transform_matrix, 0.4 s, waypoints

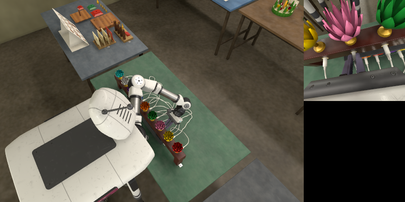R 528 70 934, -68 3 -73, 4 100 0, 11. Base. Camera 65 -448 2248, 32 47 -82, 81 -58 -2
matrix: -0.729 0.039 -0.684 0.528 0.025 0.999 0.030 0.070 0.685 0.005 -0.729 0.934; gripper: 0.011
base: 0.000 0.000 0.000

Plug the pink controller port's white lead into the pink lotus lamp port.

matrix: -0.708 0.041 -0.705 0.513 0.027 0.999 0.031 0.071 0.706 0.003 -0.708 0.933; gripper: 0.000
